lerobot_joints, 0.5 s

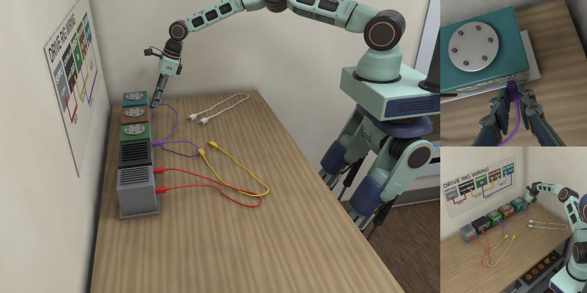R joints 40 72 36 50 -30 44 -15, 746 -291 60, 41 1 -91, 0 -100 -1, 15. Torso joints 383. Base. Camera 736 1088 649, -14 -85 -51, -98 19 -3
{"j1.pos": 40.0, "j2.pos": 71.6, "j3.pos": 35.6, "j4.pos": 49.9, "j5.pos": -29.6, "j6.pos": 44.2, "j7.pos": -15.4, "grip.pos": 11, "t1.pos": 383.0, "forward.pos": 0.0, "left.pos": 0.0, "turn_left.pos": 0.0}

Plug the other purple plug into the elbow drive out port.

{"j1.pos": 41.7, "j2.pos": 69.3, "j3.pos": 35.3, "j4.pos": 55.2, "j5.pos": -29.6, "j6.pos": 40.3, "j7.pos": -14.3, "grip.pos": 0, "t1.pos": 383.0, "forward.pos": 0.4, "left.pos": -0.1, "turn_left.pos": 0.0}
